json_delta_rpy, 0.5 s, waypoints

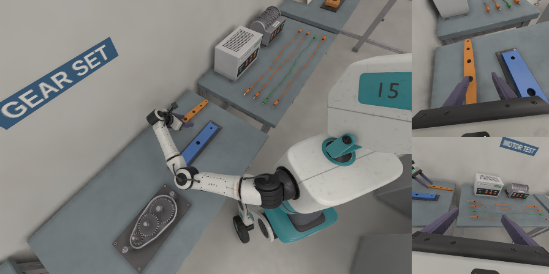R 329 -273 363, 80 27 -54, 37 -92 8, 128. L 585 379 50, 28 -58 -77, -90 -44 0, 68. Base. Camera -22 482 922, 47 -17 -87, -35 -94 -1

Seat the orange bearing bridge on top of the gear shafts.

{"right": {"position": {"x": -0.9, "y": -0.7, "z": 0.0}}, "left": {"position": {"x": 16.1, "y": -6.8, "z": -0.1}, "rotation": {"roll": 0.1, "pitch": -0.1, "yaw": 0.3}}, "base": {"forward": -0.3, "left": -0.1, "turn_left": 0.0}}
